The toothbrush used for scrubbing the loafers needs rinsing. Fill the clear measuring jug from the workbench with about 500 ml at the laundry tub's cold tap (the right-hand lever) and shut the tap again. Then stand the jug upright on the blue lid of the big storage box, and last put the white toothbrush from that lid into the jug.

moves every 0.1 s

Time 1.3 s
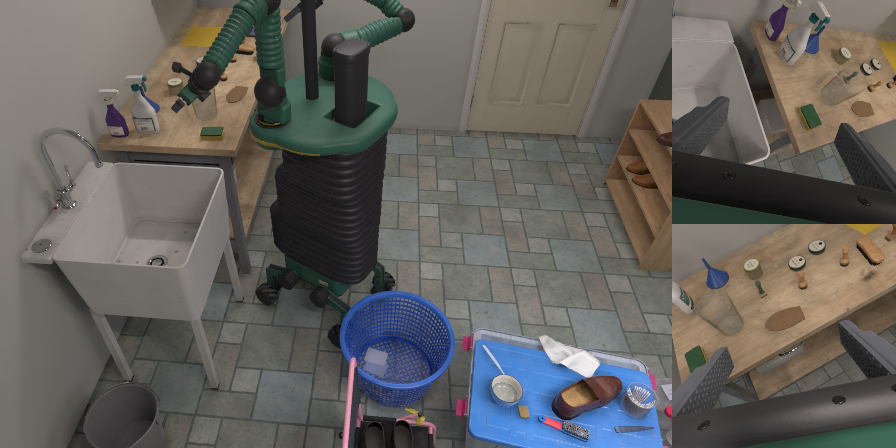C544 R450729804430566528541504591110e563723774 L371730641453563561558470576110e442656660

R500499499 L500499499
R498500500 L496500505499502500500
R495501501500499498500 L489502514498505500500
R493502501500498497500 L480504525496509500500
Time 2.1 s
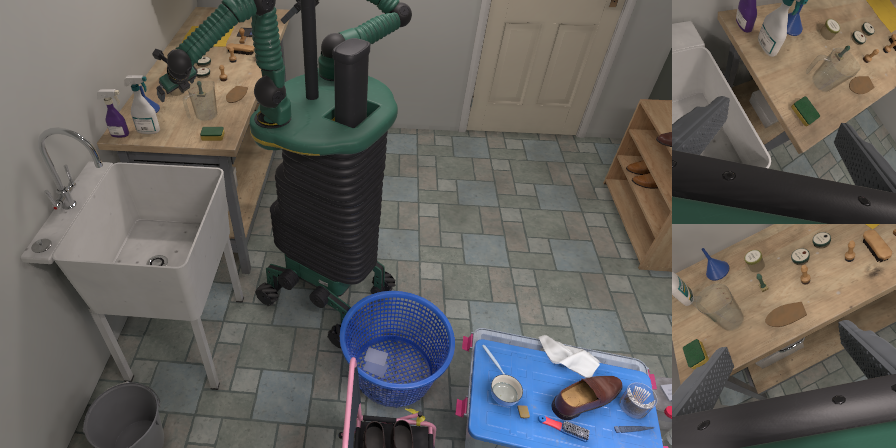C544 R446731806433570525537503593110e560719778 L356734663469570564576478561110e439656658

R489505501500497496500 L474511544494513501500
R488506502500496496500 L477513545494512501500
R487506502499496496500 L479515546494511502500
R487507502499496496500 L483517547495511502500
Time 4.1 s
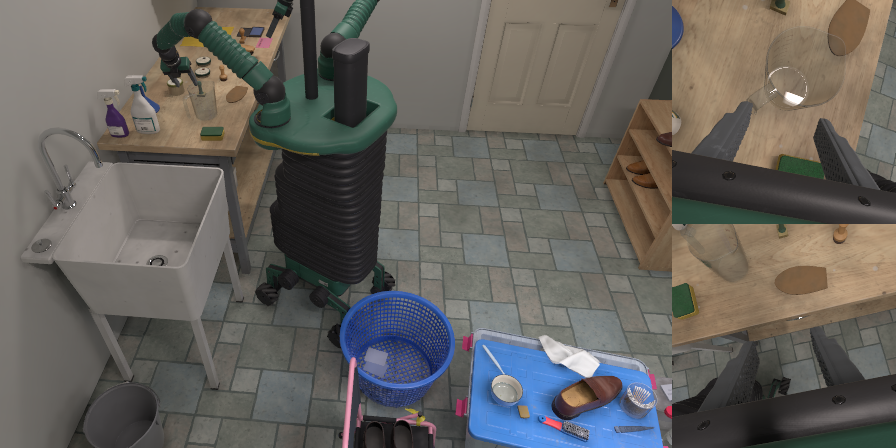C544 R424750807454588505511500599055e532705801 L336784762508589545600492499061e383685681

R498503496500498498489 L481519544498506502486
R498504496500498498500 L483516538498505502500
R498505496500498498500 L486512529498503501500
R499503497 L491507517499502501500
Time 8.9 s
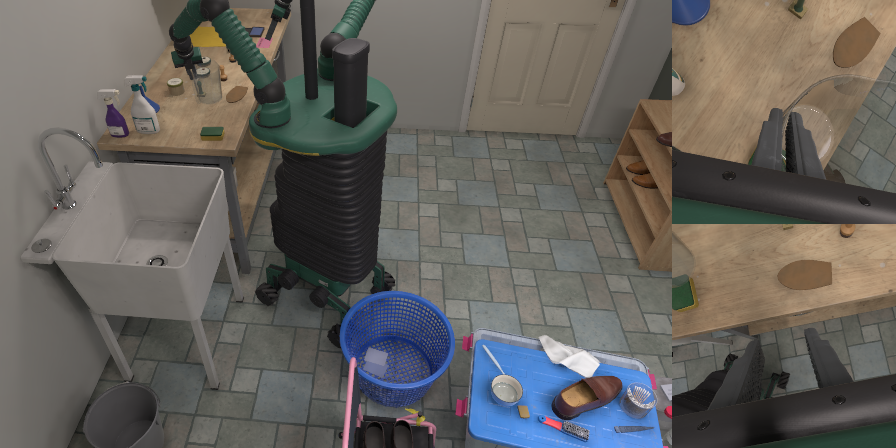C544 R423753806456590504508500600044e529705802 L348772753492590543595494529007e401669677

L522478454499486498500
L522478454499486499500
L522478453500486499500
L522478453500487499500
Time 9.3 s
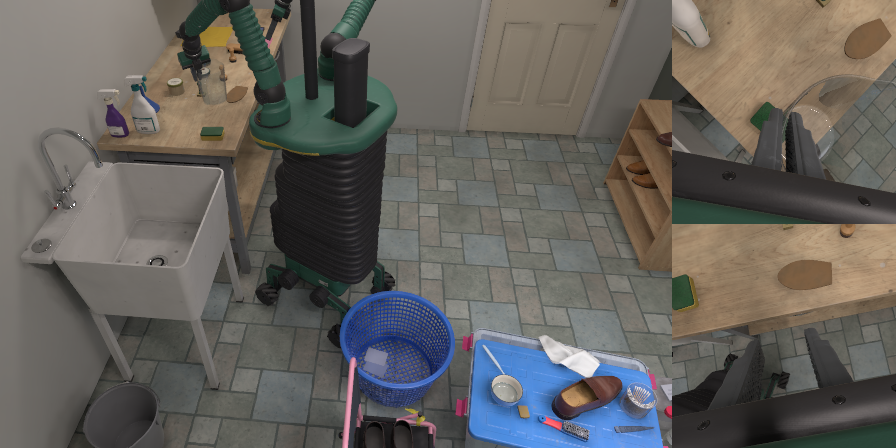C544 R423753806456590503508500600044e529705802 L357763734484590541587493549007e421659667

L521479455499487499500
L517483463499489499500
L512487473500492499500
L506493485500496499500
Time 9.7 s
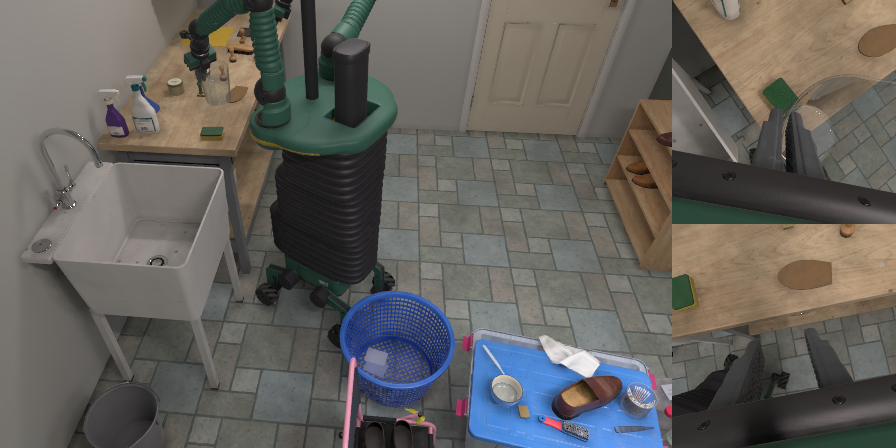C544 R423753806456590504508500600044e529705802 L365756718478590538578493562007e438656659

hold
hold
hold
hold
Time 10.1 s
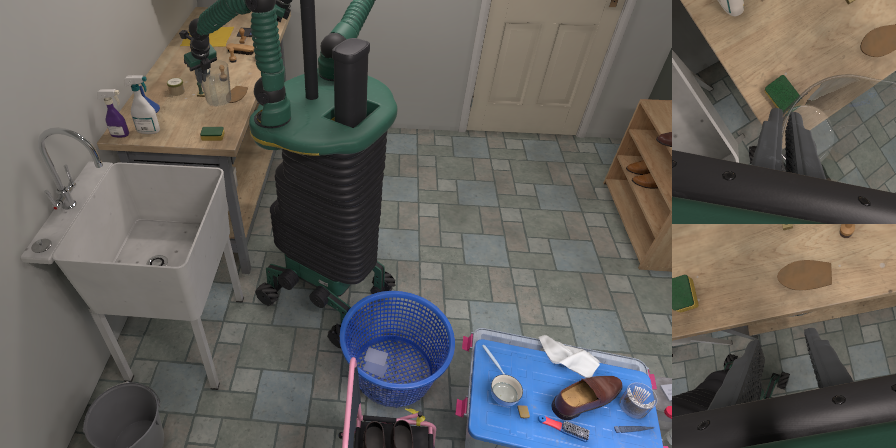C544 R422753806456590504508500600044e529705802 L365756717478590537578493562007e439656659

hold
B501500502
B502501510
B503503520
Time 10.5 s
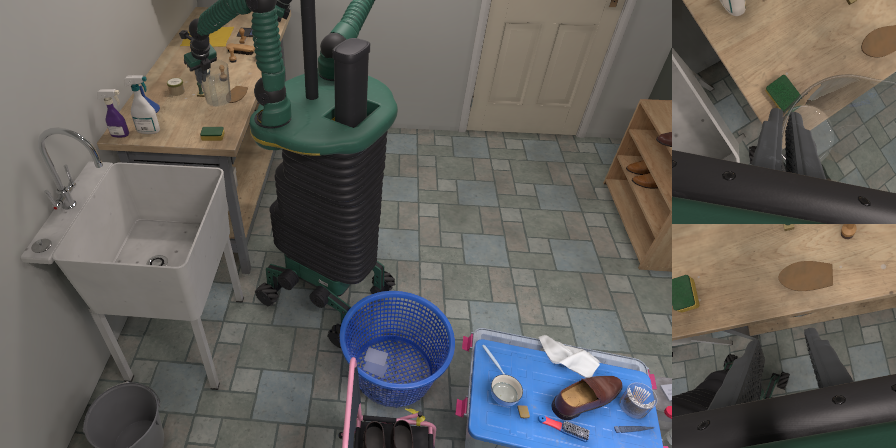C544 R421753805456590503507500600044e527705803 L364755716478590537577493563007e439656658

B505505530
B507507540
B509508550
B510509558
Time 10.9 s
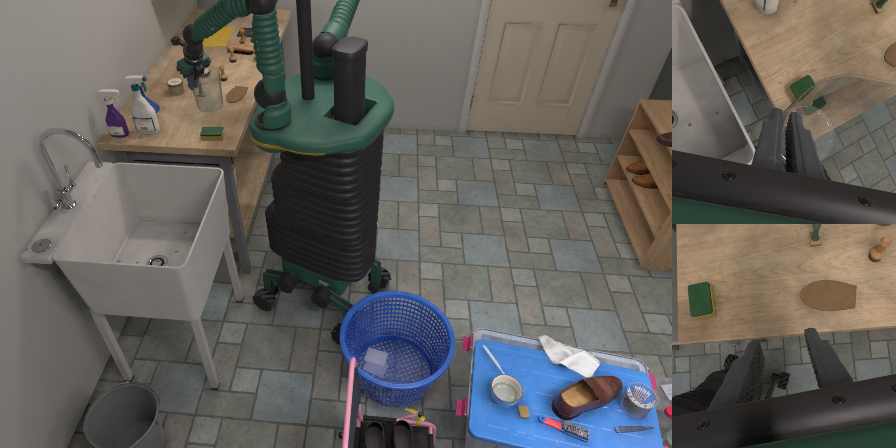C544 R404753797456590498495500600044e509705807 L358756702474590534569493572007e439656653

R500498498 B511510564
L501498498 B511511570
B512512574
B513512577
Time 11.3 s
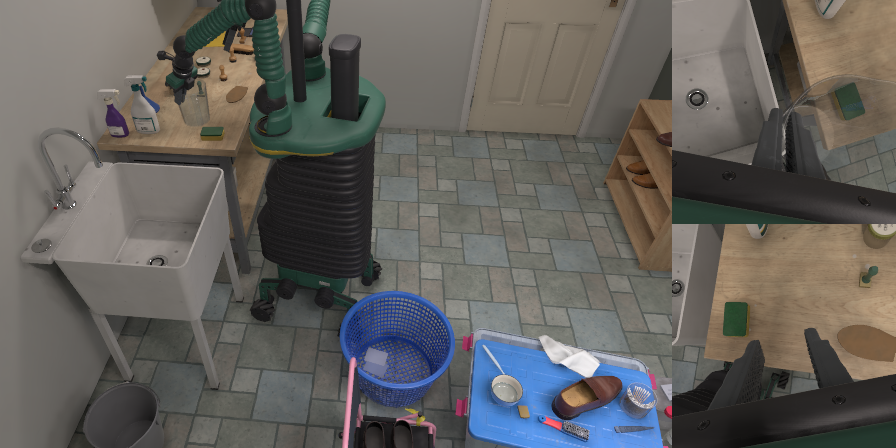C544 R376753777458590489474500597044e477705810 L351756675467590528552493585007e441656644

B513512579
B513513579
B513513577
B512512574
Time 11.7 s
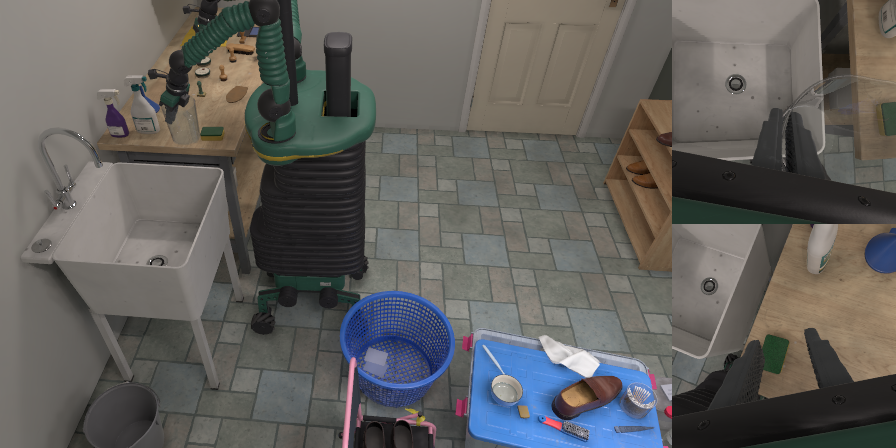C544 R350753749462590479452500588044e441705804 L350756643462590519531493595007e445656635

B511511569
B511510563
B510508556
B508507548
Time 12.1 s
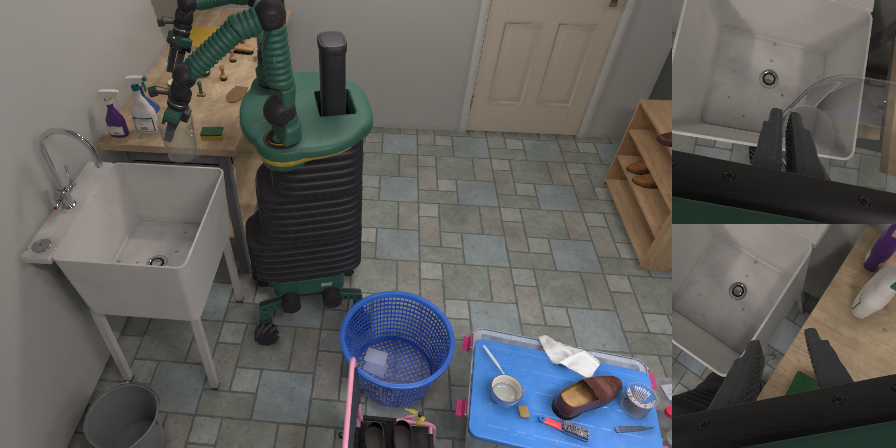C544 R335753721466590472436500577044e413705793 L356756617458590511512493599007e450656628

B506506539
B505505529
B503503519
hold
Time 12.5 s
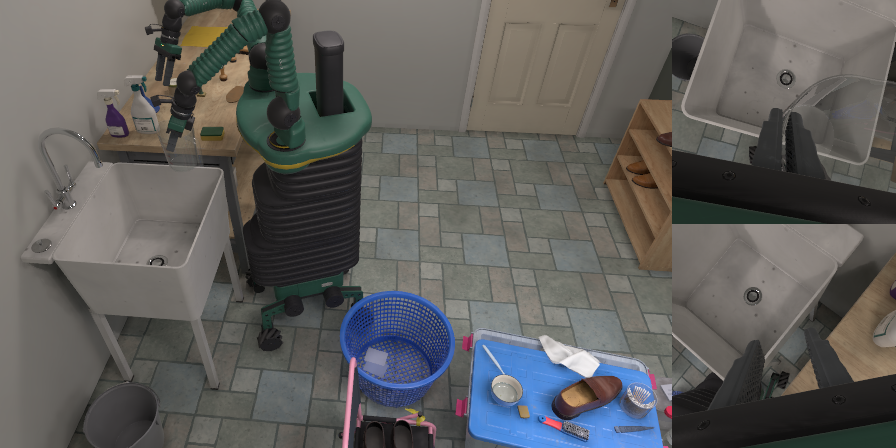C544 R329753706469590469429500570044e401705786 L360756605458590508502493600007e453656625

hold
hold
hold
hold
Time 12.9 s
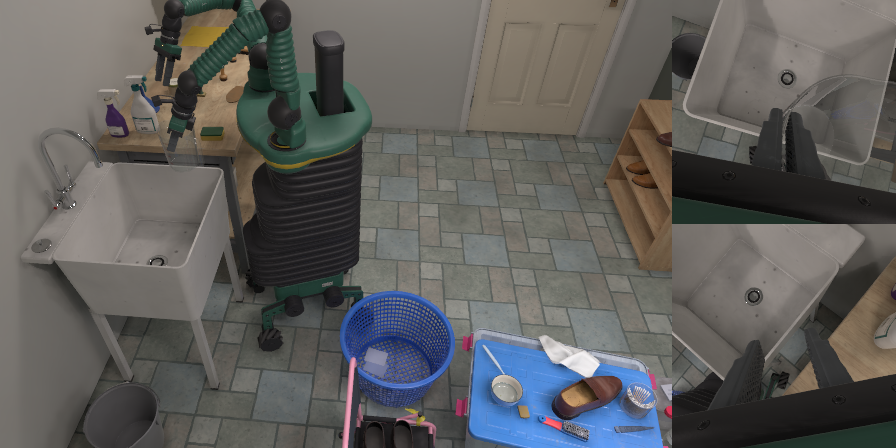C544 R330753707469590469429500570044e400705786 L360755606458590507502493600007e453656625

hold
hold
hold
hold
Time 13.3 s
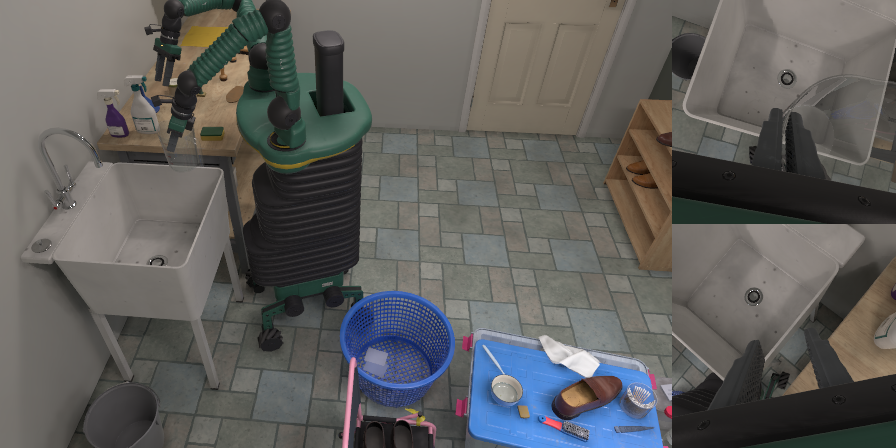C544 R329753707469590469429500570044e400705786 L360756606458590507502493600007e453656625

hold
R501501499 L502501499
R501506499e500508500 L501506499e500508500
R502512499e500515500 L501512499e500515500
R502517500e500520500 L502517500e501520500
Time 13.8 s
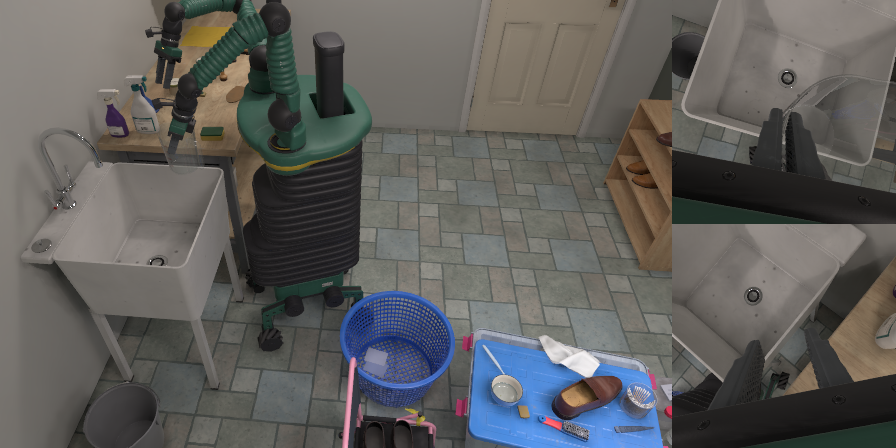C544 R329756707469590469429500570044e400708786 L360759605458590507502493600007e453659625

R501521500e500521500 L502521500e499520499
R502525499e500523501 L502525499e497521499
R502523499e500522500 L501522499e498521499
R501521499e500522500 L501521499e499521499
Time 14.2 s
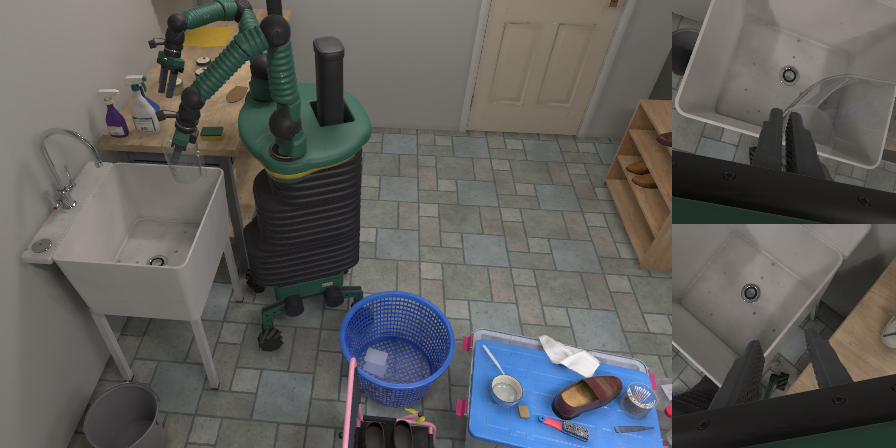C544 R330767707469590469429500570044e401718786 L360769606458590507502493600007e452668625

R501518499e499521500 L501518499e500521500
R502518499e500521500 L502518499e500521500
R502519499e500521500 L502519500e500521500
R502520499e500521500 L502520500e500521500
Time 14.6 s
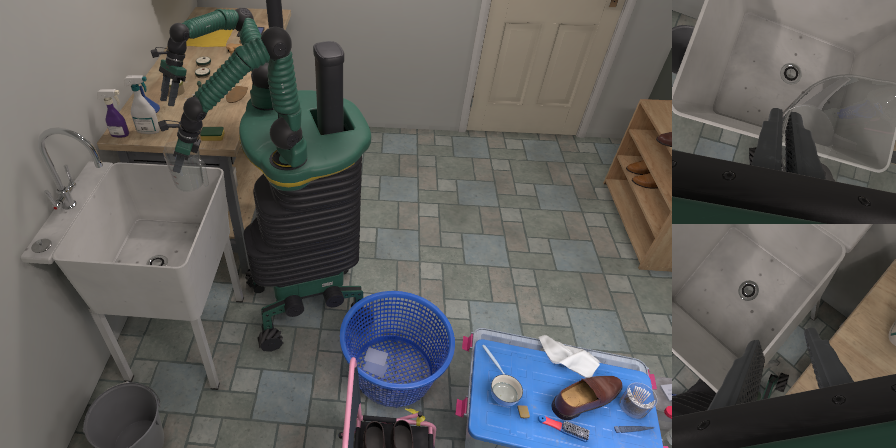C544 R329776707469590469429500570044e400727786 L360778606458590507502493600007e452677625

R501518499e500521500 L501518499e500521500
R501518500e500520500 L501518499e500521500
R502519500e500520500 L501518499e500521500
R502520499e500521500 L502520500e500521500
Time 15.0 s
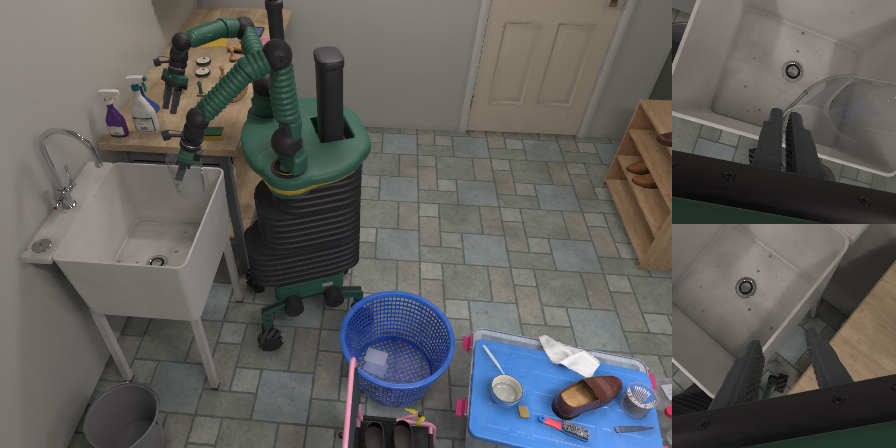C544 R329784707469590469429500570044e401736786 L360787605458590507502493600007e452686625

R501520499e499522500 L502520500e500521500
R501519499e499521500 L501519499e500521500
R501519499e500521500 L501519499e500521500
R502518499e500521500 L502519499e500521500
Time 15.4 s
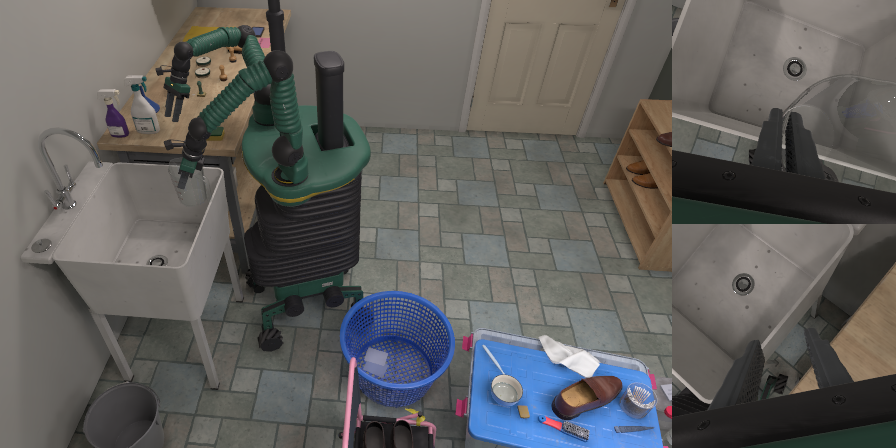C544 R329794707469590469429500570044e400745786 L360796605458590507502493600007e452695625

R502515500e500520499 L502516500e502521501
R502510500e500516499 L501510500e503518502
R501505499 L501504499e502510501
R501500499 L502500499
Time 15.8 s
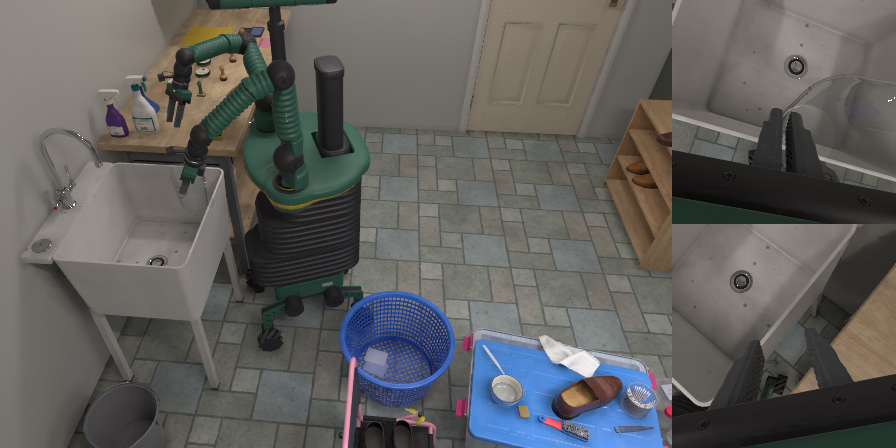C544 R330799707469590469429500570044e400752786 L360802606458590507502493600007e453702625

hold
hold
hold
R491500493498502502500 L491502501
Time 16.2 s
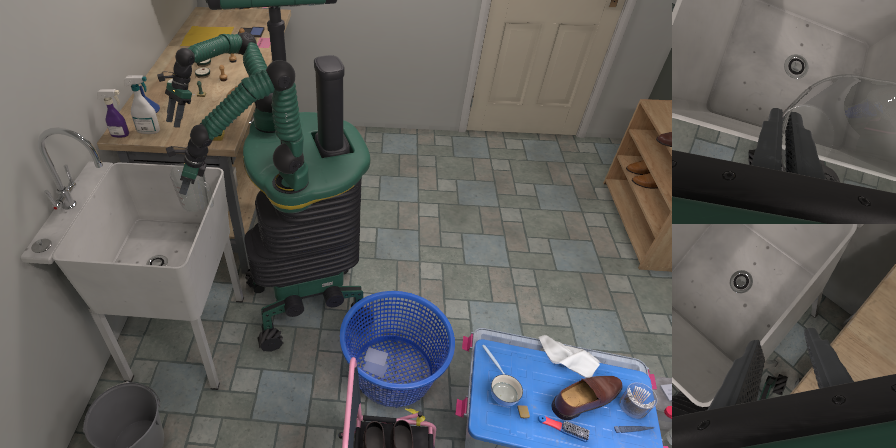C544 R329799706469590469429500571044e400751786 L360802606458590507502493600007e453702625

R480501486496504505500 L478506503
R466502479494506507500 L464510504
R457502473493508509500 L454512506
R453502470492509511500 L450513507500501501500
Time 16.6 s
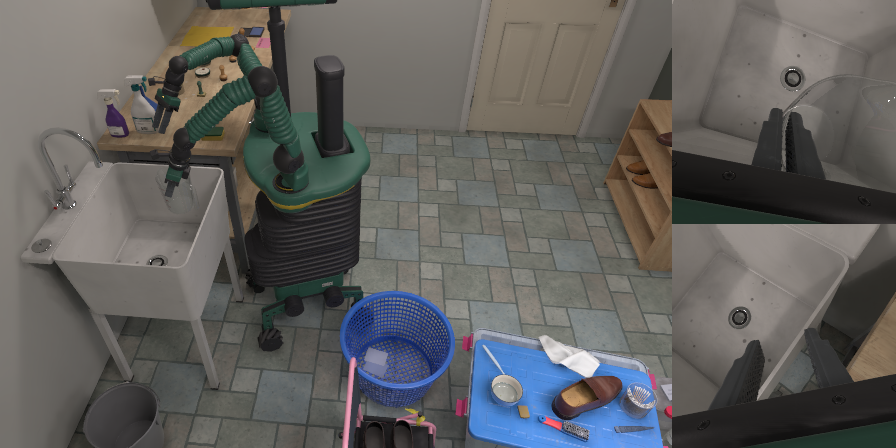C544 R314800697457583465436500577044e393751783 L343807608458591507502493600007e440704619

R453501470491509512500 L449514507
R454500470491508512500 L451515507
R453500471491509512500e471507482 L452517507501500501500
R453500471491509511500e469511480 L453521506e453524499
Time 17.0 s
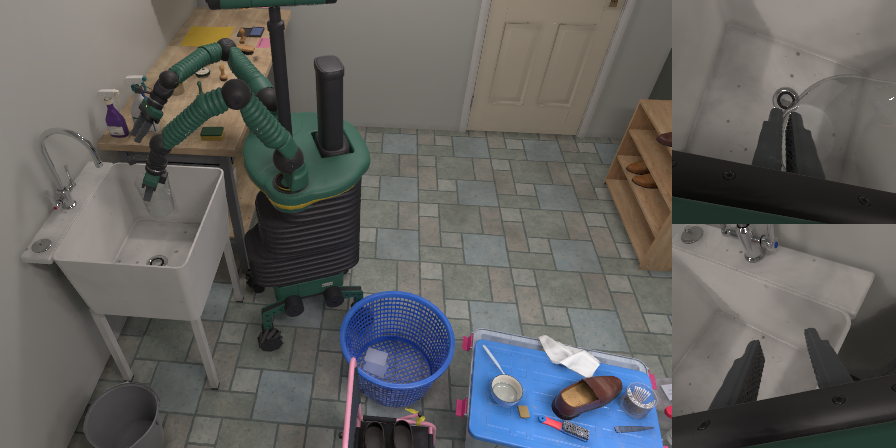C544 R293802685440570462447501585044e381752775 L322815611459591508503493600007e419711613

R453501471491509511500e469515478 L454524506e453528507
R454501471491509512500e469519476 L456527506e455531510
R454500472491509512500e469525475 L457529505e457534509
R454499472491509512500e469530472 L459531504e460538505
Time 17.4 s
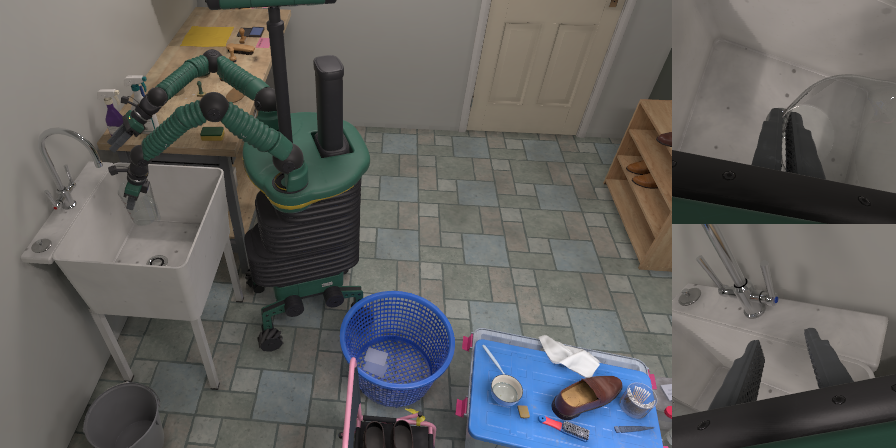C544 R273803673426556462457505590044e368760765 L303828614459591508503492600007e400724617

R454500472491509512500e469534467 L461533504500501501500
R454500471491509512500e472536464 L462534504e465546506
R456499473492509511500e476536463 L463533503
R465499478493508510500e481531465 L470527503
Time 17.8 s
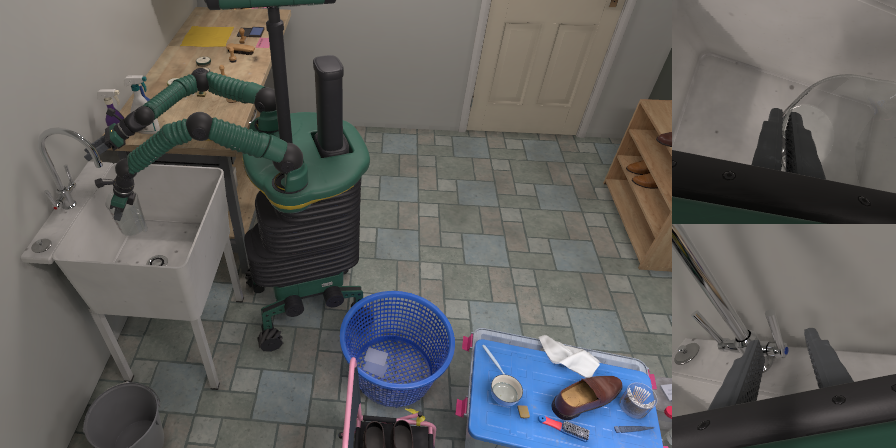C544 R253804661415540467468510594044e357773751 L286843615459591508504493600007e385743619

R475499484495506508500 L479518502
R488498492497503505500 L490507502
hold
hold
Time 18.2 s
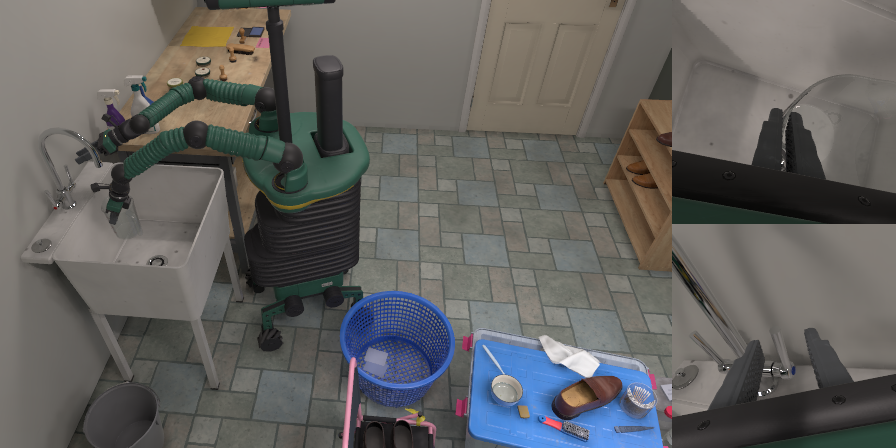C544 R248804658412534468471512595044e354778744 L282847616458590508504493600007e381751619

L502497499
hold
hold
R502497499 L500498499
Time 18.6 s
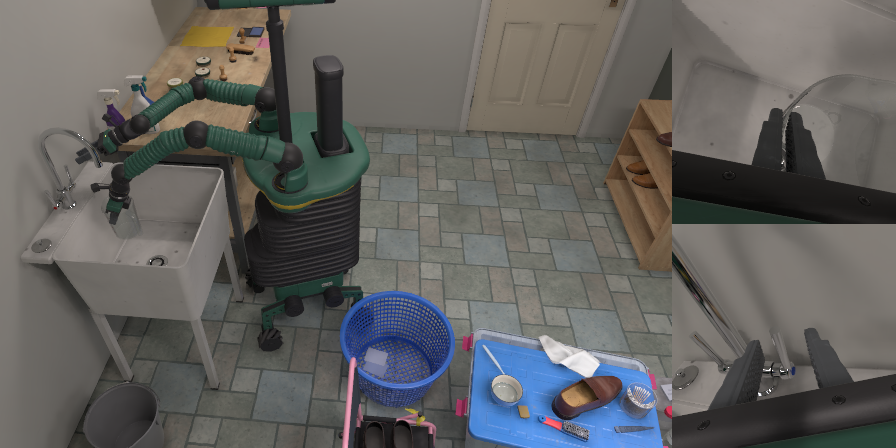C544 R248804659411534468471512595044e354779744 L282847616458590508504493600007e381751619

hold
R502497499
hold
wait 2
R496500496
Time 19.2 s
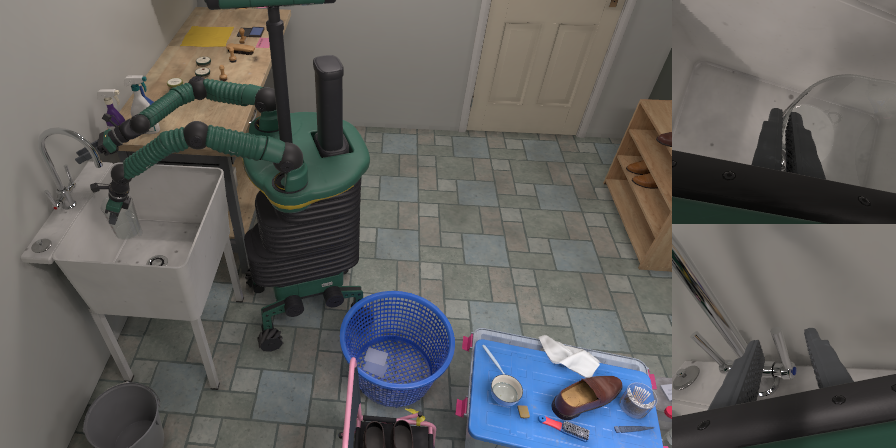C544 R248804658411534468471512595044e354778744 L281847616458590508504493600007e381752619

R490503493500500500495
R483508488
R479510486500501500500
R478510486500501500496
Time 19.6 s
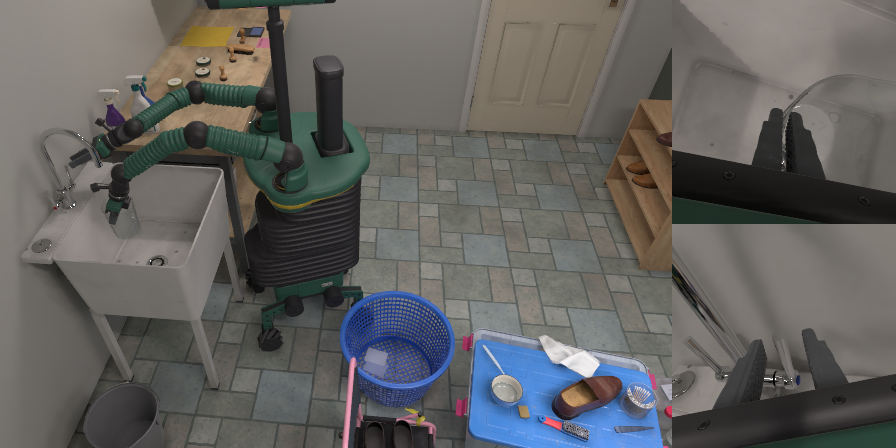C544 R241807654411534469471512595039e351780736 L281847616458590508504493600007e381752619

R479508488
R485505491500500501497
R492502495
R497500498
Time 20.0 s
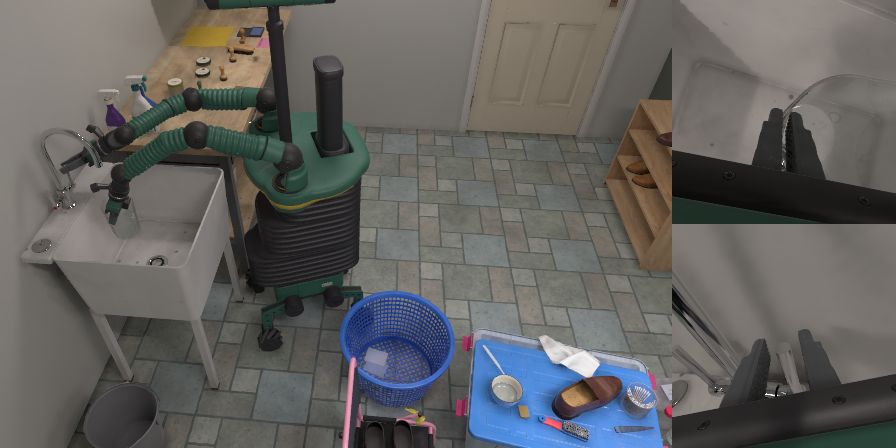C544 R233811650411534469471512595032e350782727 L281847616458590508504493600007e381752619

hold
hold
R502498500500500500495
hold
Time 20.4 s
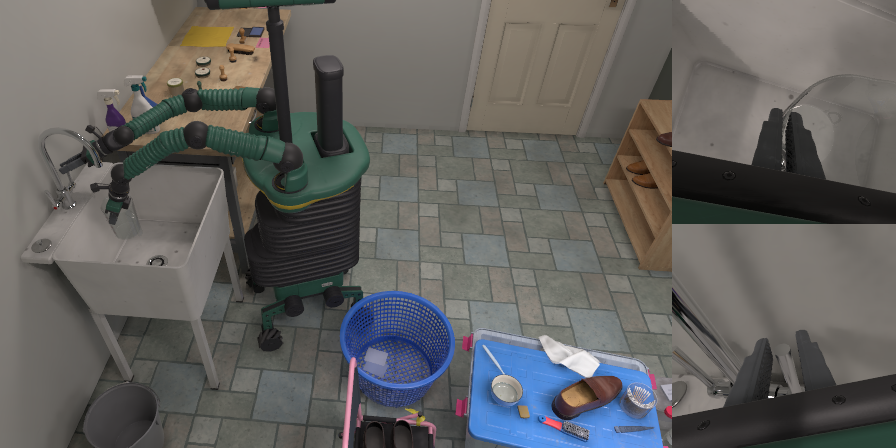C544 R233811650411534469472512595027e350782726 L281847616458590508504493600007e381752619

R502497500500500500495
hold
R502498500500500500495
hold
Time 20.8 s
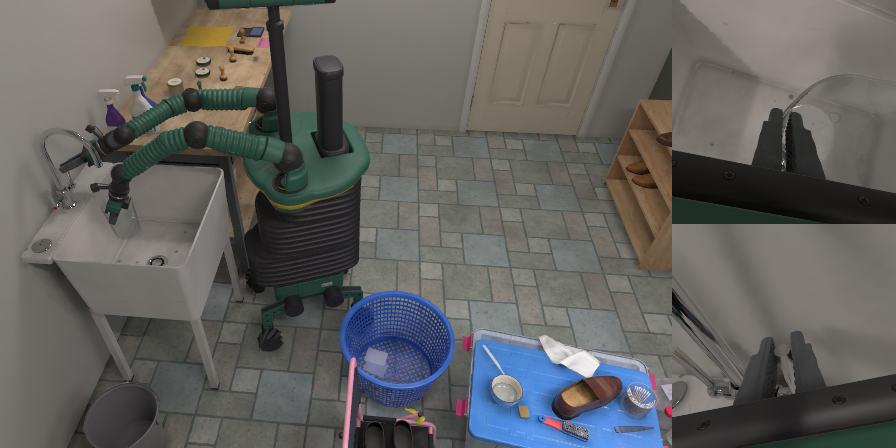C544 R233811650411534469472512595017e350782726 L281847616458590508504493600007e381752619

R502498500500500500495
hold
R501498500500500500496
hold
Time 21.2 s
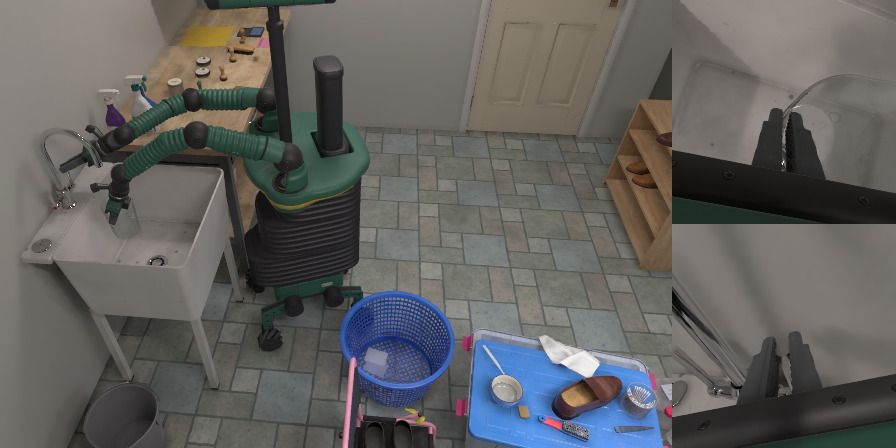C544 R233811650411534469471512595013e350782726 L281847616458590508504493600007e381752619

hold
L501498500
hold
hold
R507499499503500503500
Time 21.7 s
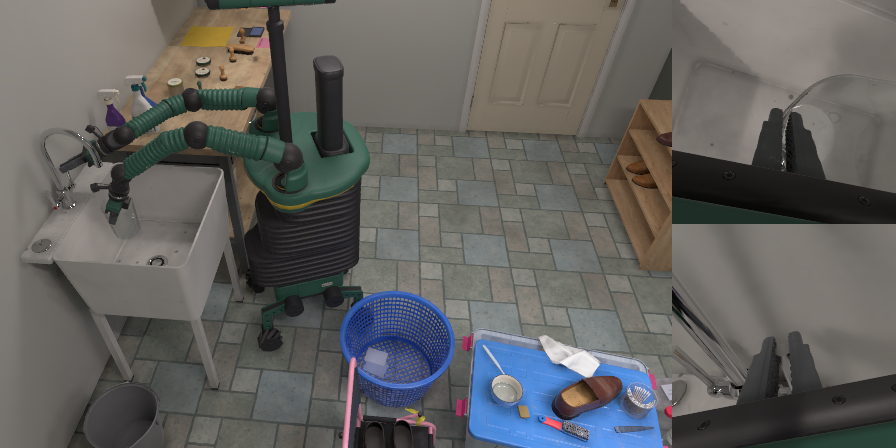C544 R233811650411534469471511595013e350782726 L281847616458590508504493600007e381752619

R514499499506499507500
R518500498508499508504
R518502498509499508500
R518504498509500508500
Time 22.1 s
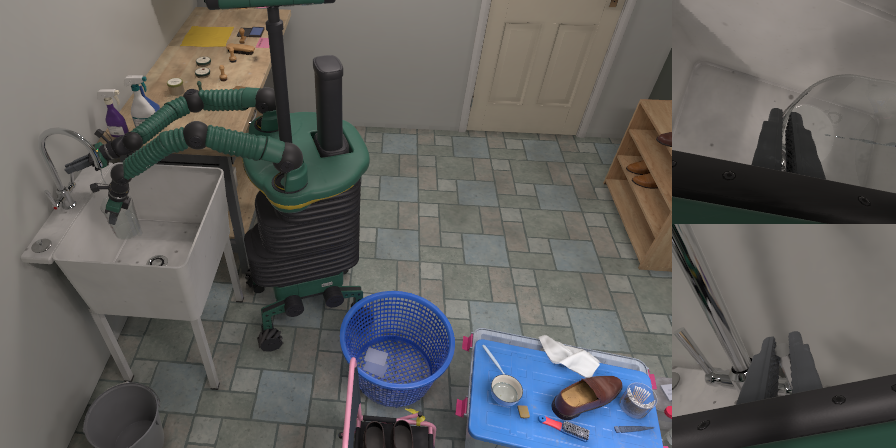C544 R239811650407525472471498596013e350785730 L281847616458590508504493600007e381752619

R517505498510500508500
R516507498510501507500
R515508498509502507504
R514510498509503508500
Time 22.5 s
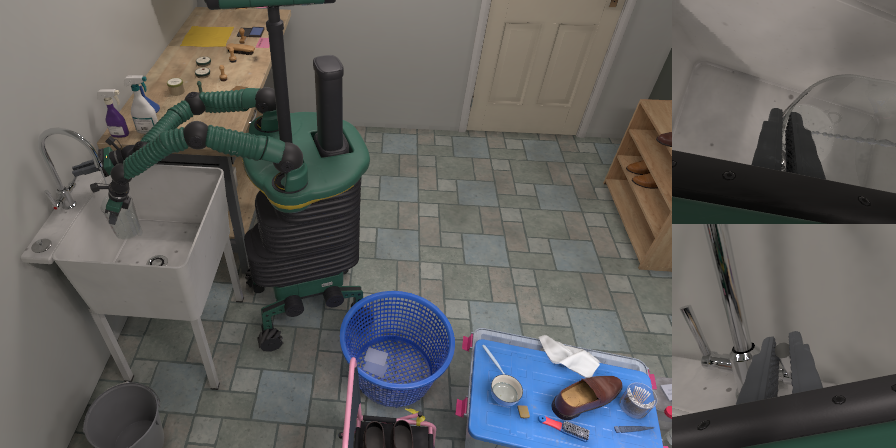C544 R245814649404516476474484595014e351789731 L281847616458590508504493600007e381752619

R512511498509503508500
R511513498509504508500
R509512499508504508500
R506509499506503504504
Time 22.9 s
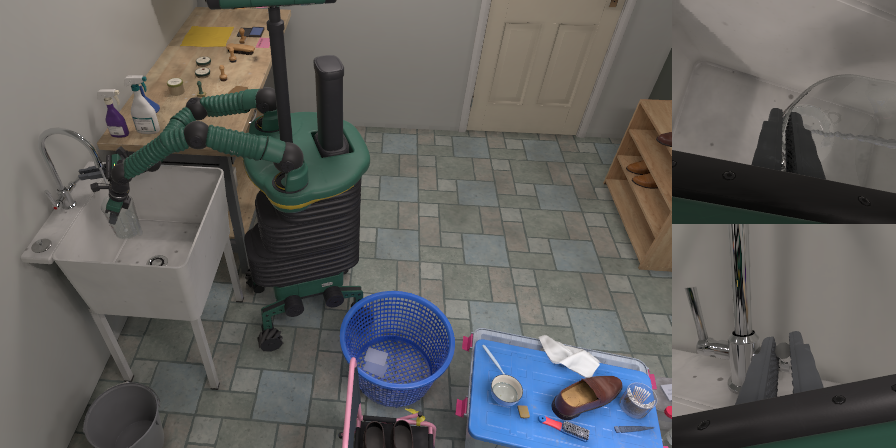C544 R249818649402506482481473594014e351794729 L282847616458590508504493600007e381752619

R502505499503502501500
hold
hold
hold
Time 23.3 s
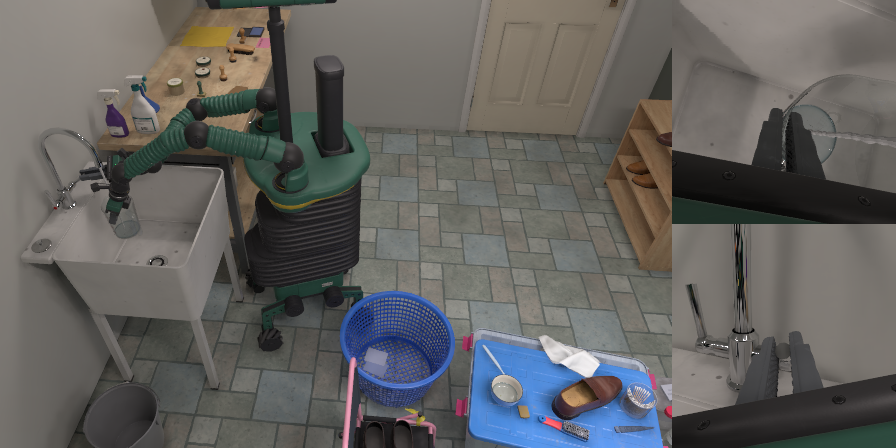C544 R249818649402505482481472594014e351795728 L282847616458590508504493600007e381752619

hold
hold
hold
hold
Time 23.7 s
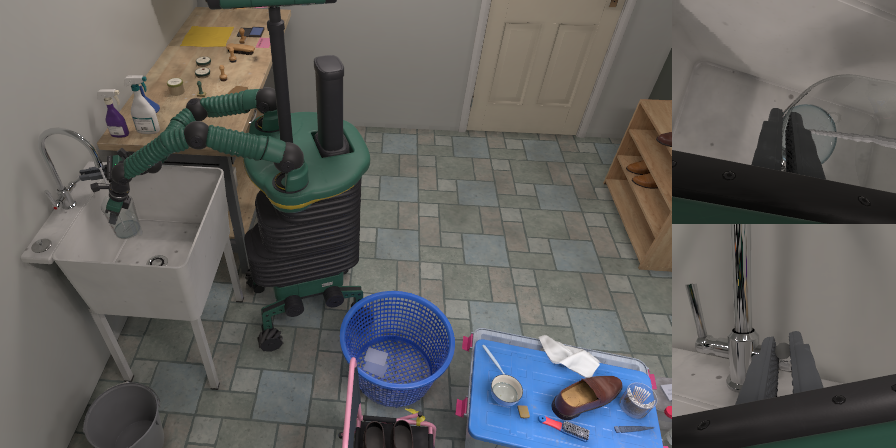C544 R249818649402505482481472594014e351795728 L282847616458590508504493600007e381752619

hold
hold
hold
hold
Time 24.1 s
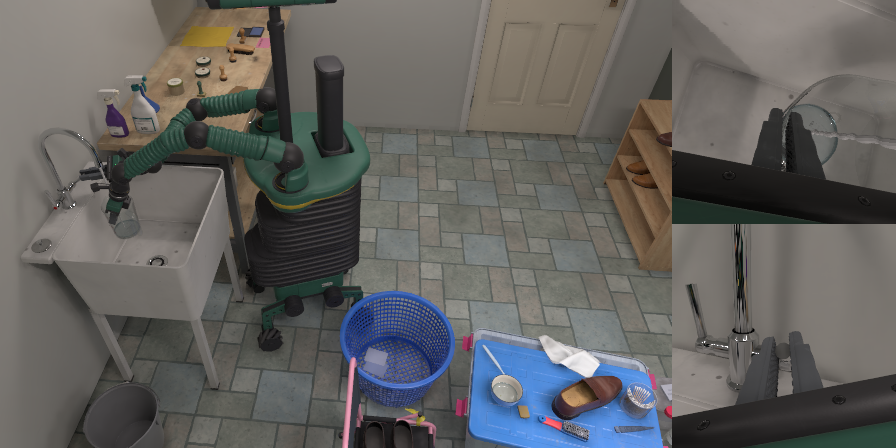C544 R249818649402505482481472594014e351795728 L282847616458590508504493600007e381752619

hold
hold
hold
hold
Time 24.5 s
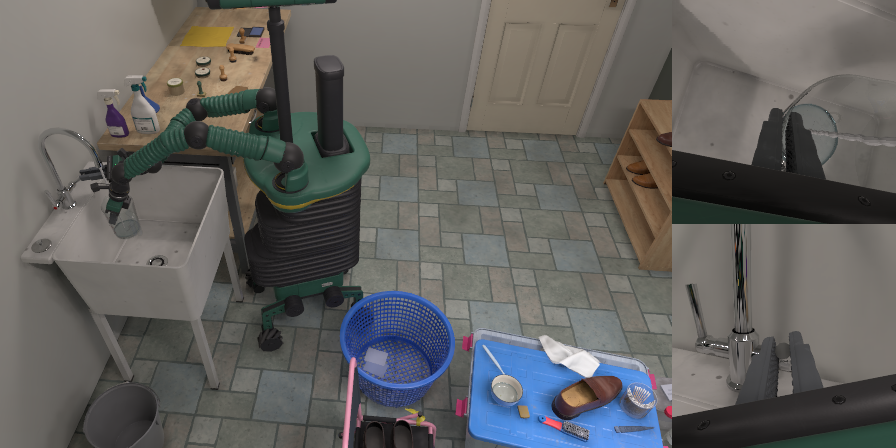C544 R249818649402505482481472594014e351795728 L282847616458590508504493600007e381752619

hold
hold
hold
hold
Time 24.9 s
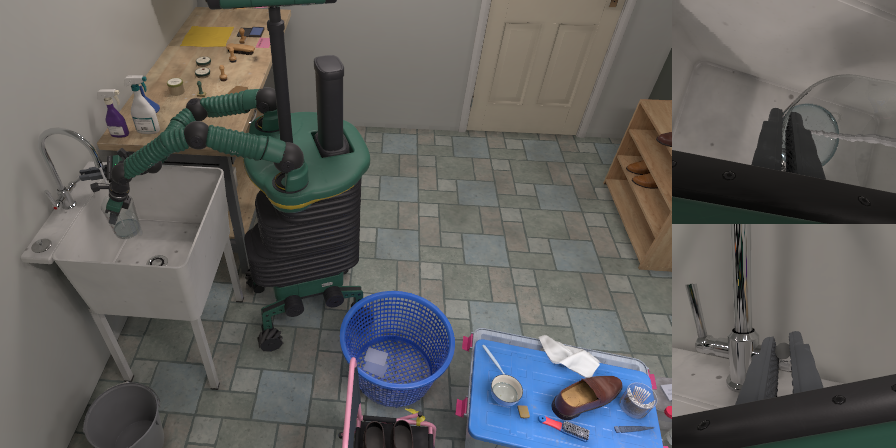C544 R249818649402505482481472594014e351795728 L282847616458590508504493600007e381752619

hold
hold
hold
hold
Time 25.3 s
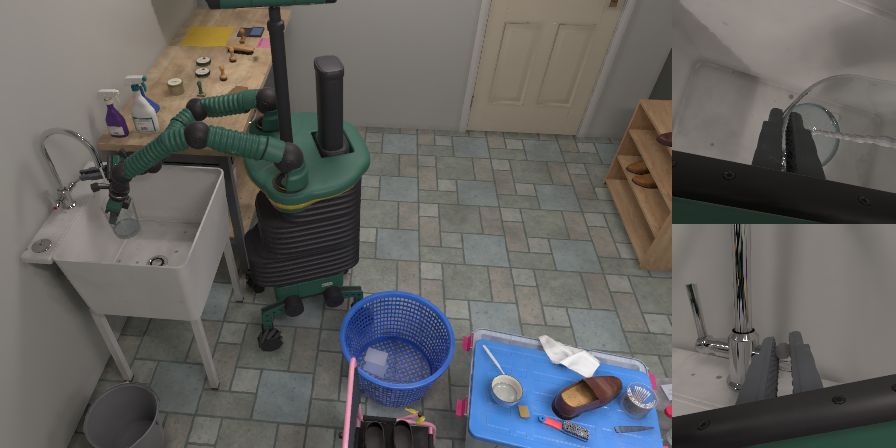C544 R249818649402505482481472594014e351795728 L282847616458590508504493600007e381752619

hold
hold
hold
hold
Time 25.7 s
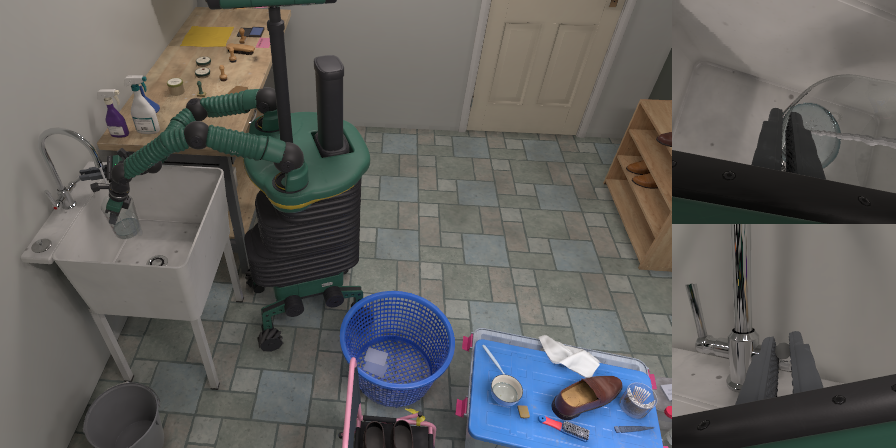C544 R249818649402505482481472594014e351795728 L282847616458590508504493600007e381752619

hold
hold
hold
hold
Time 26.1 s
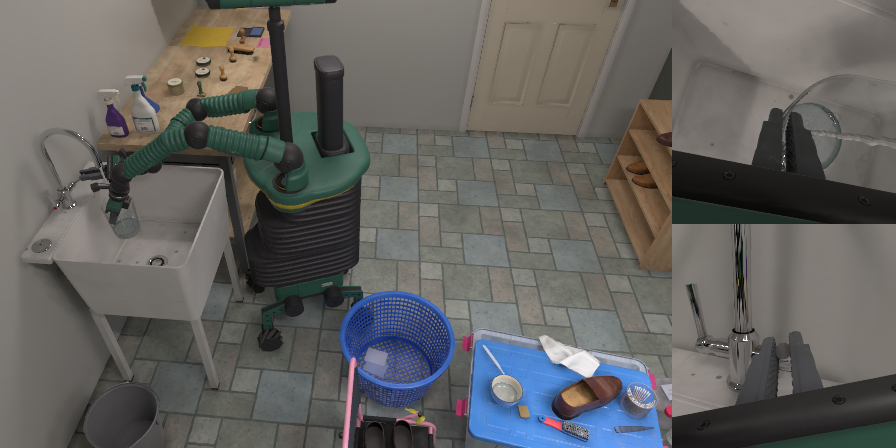C544 R249818649402505482481472594014e351795728 L282847616458590508504493600007e381752619

hold
hold
hold
hold
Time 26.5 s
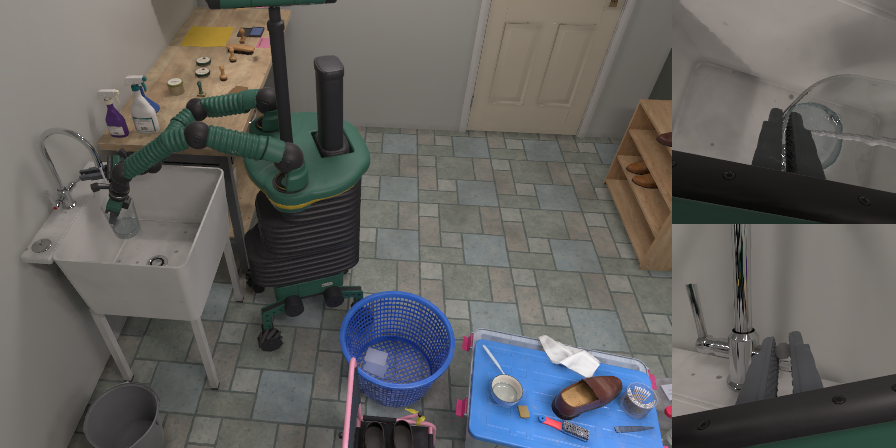C544 R249818649402505482481472594014e351795728 L282847616458590508504493600007e381752619

hold
hold
hold
hold
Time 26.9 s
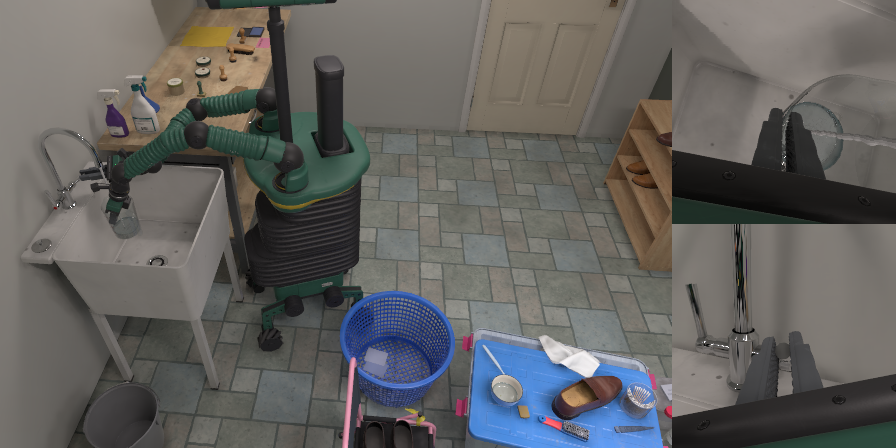C544 R249818649402505482481472594014e351795728 L282847616458590508504493600007e381752619

hold
hold
hold
hold
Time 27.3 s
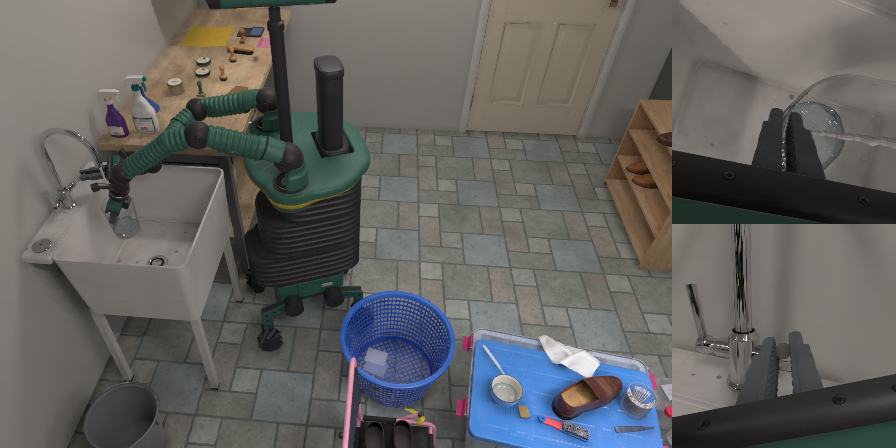C544 R249818649402505482481472594014e351795728 L282847616458590508504493600007e381752619

hold
hold
hold
hold
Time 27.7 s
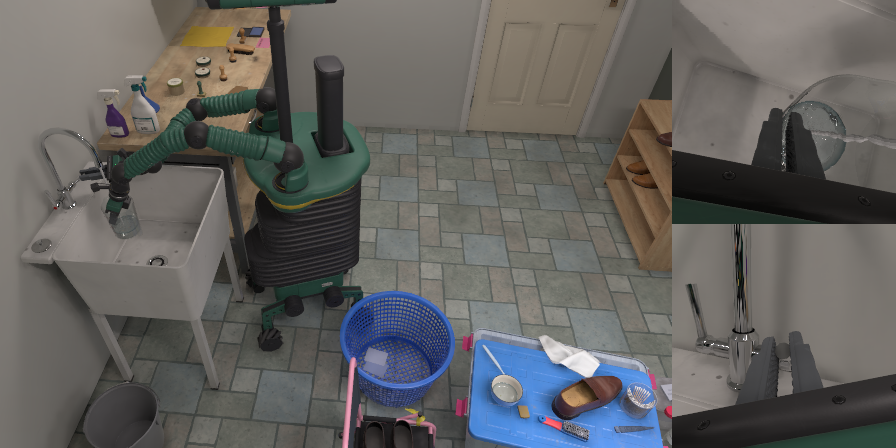C544 R249818649402505482481472594014e351795728 L282847616458590508504493600007e381752619

hold
hold
hold
hold
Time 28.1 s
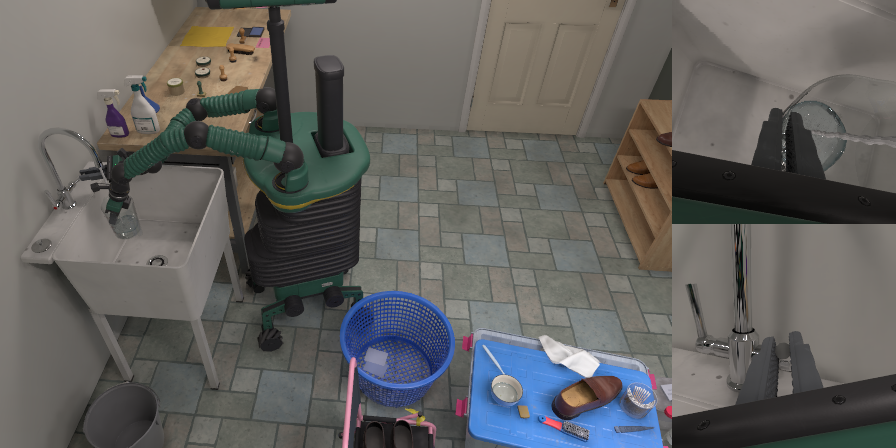C544 R249818649402505482481472594014e351795728 L282847616458590508504493600007e381752619

hold
hold
hold
hold
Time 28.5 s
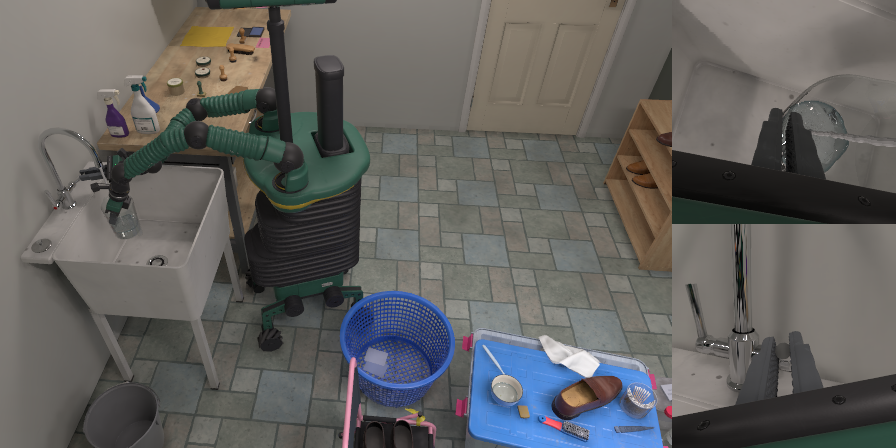C544 R249818649402505482481472594014e351795728 L282847616458590508504493600007e381752619

hold
hold
hold
hold
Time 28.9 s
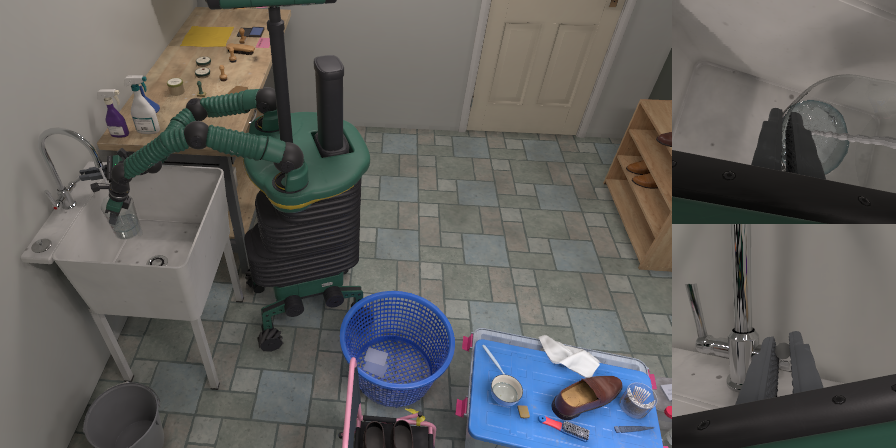C544 R249818649402505482481472594014e351795728 L282847616458590508504493600007e381752619

hold
hold
hold
hold
